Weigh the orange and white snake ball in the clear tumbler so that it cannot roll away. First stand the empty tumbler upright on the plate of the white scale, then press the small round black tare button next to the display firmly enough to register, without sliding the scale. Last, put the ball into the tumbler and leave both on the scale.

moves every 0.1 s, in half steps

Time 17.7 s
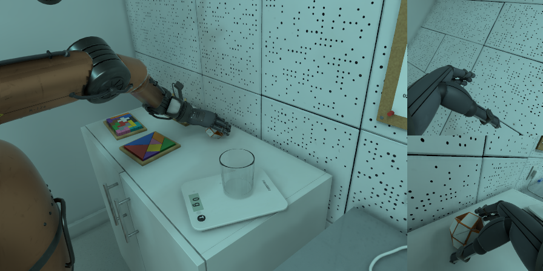C529 R500611468530575559589500454080t513489603i517588605m503590606r489590602e447538389 L462486457600498509509540409081t513510603i518411604m503411605r489410602e354460428

hold
R500498500
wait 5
Rt500510502i500495501m501495500r500495500
Ri500495501
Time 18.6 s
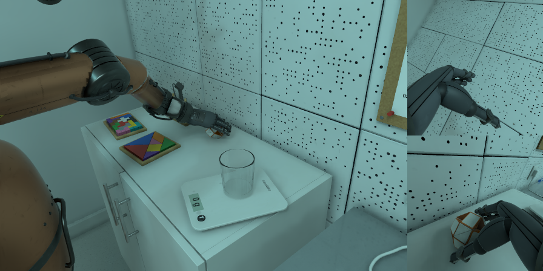C529 R500611468530575559589500454080t513491603i517587605m503589606r489589602e447539389 L462486457600498509509540409081t513510603i518411604m503411605r489410602e354460428

Rt500509501i500496500
Rt500505500i500504499m500496500r500496500
Rt500503500m500496500r500495500
Rt500499500m500496500
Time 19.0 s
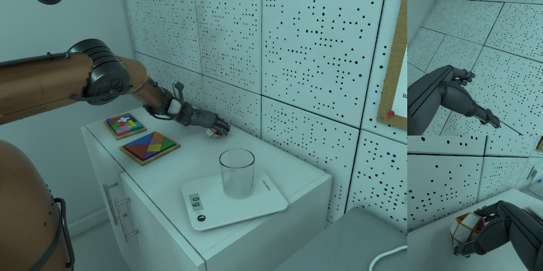C529 R500611468530575559589500454071t513500605i517584606m504583606r489583602e447539389 L462486457600498509509540409081t513510603i518411604m503411605r489410602e354460428

Rm500496500r500495500
Rm500496500r500495500
Rm500496500r500495500
Rm500495500r500495500
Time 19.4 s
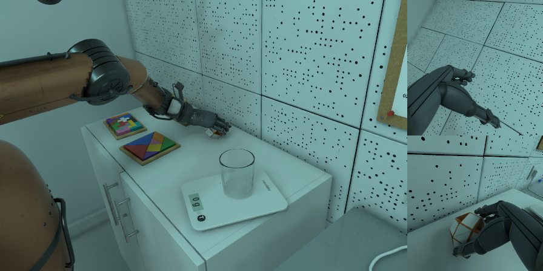C529 R500611468530575559589500454072t513498605i517587605m504579606r489577602e447539389 L462486457600498509509540409081t513510603i518411604m503411605r489410602e354460428

Rm500495500r500495500
Rm500495500r500495500
Rt500503500i500499500m500500499r500503500
Rt500508501i500496501m500500499r500504500
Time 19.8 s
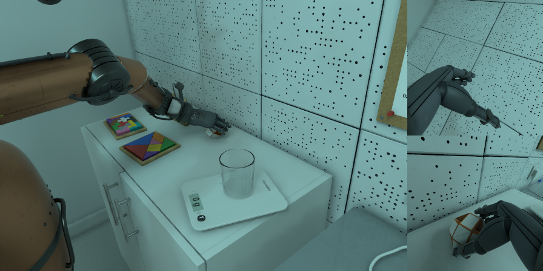C529 R500611468530575559589500454070t513498605i517586605m504575605r489573602e447539389 L462486457600498509509540409081t513510603i518411604m503411605r489410602e354460428

Rt500514501i500494502m500499500
Ri500494502m500496500
R500496500i500495501m500493500r500499500
R501480498i500496501m500491499
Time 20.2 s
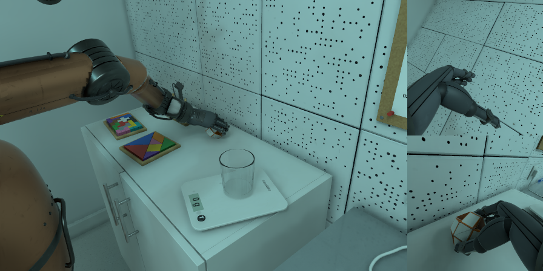C529 R500611469530575559589500454063t513504605i517581607m504577605r489577602e447539389 L462486457600498509509540409081t513510603i518411604m503411605r489410602e354460428

R502460494
R503444475500502500500t500510500
R506436450500504500500i500499500
R510442424500506500500
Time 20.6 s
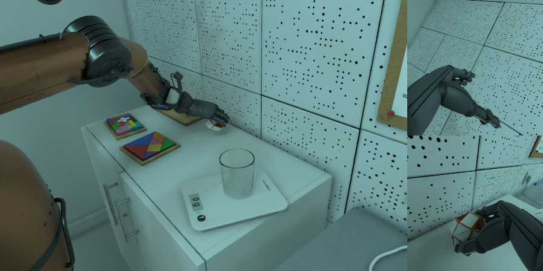C529 R501600463531574559588500453062t513503605i517580607m503576605r489576602e452526384 L462486457600498509509540409081t513510603i518411604m503411605r489410602e354460428

R512452406499506502500
R514458397499506502500e537428426
R514458397500508500500
R512458399500508500500
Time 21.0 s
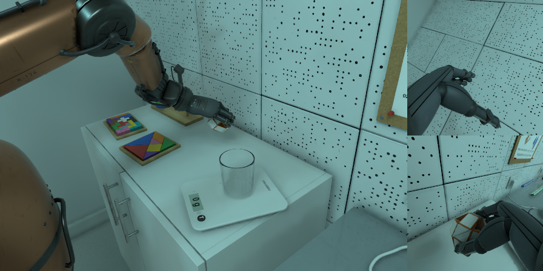C529 R504590442534574557586500449062t513503605i518579607m503575605r489576602e459510369 L462486457600498509509540409081t513510603i518411604m503411605r489410602e354460428

R511458398499508502500
R513462394499508502500
R513468394500506500500
R513476394500506500500
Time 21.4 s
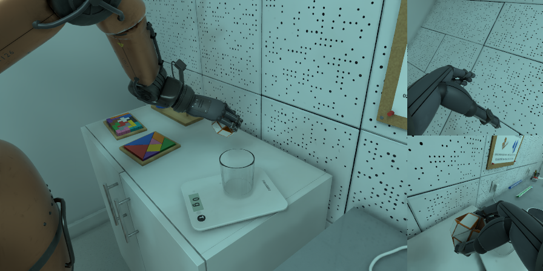C529 R507582419537574556583500445062t513503605i518579607m503575605r489576602e461497353 L462486457600498509509540409081t513510603i518411604m503411605r489410602e354460428

R512480396499508502500e500462427
R511486405500508503500
R509492418500506500500
R505496440500504500500
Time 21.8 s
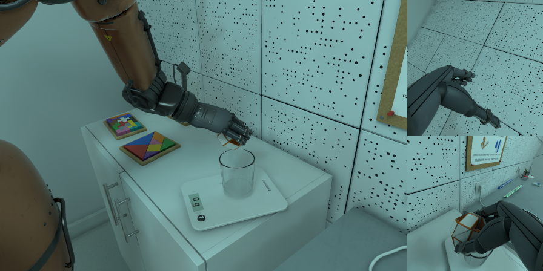C529 R509579398539575554580500441062t513503605i518579607m503575605r489576602e461490339 L462486457600498509509540409081t513510603i518411604m503411605r489410602e354460428

R504498463
R504498481
hold
hold
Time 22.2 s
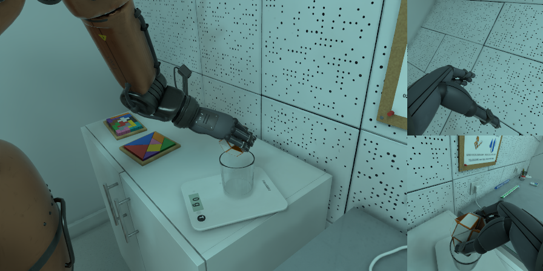C529 R510579393540575553580500440062t513503605i518579607m503575605r489576602e460488336 L462486457600498509509540409081t513510603i518411604m503411605r489410602e354460428

R499500502
R499506502499500494500
R497512500498500489500
R497518500498500486500
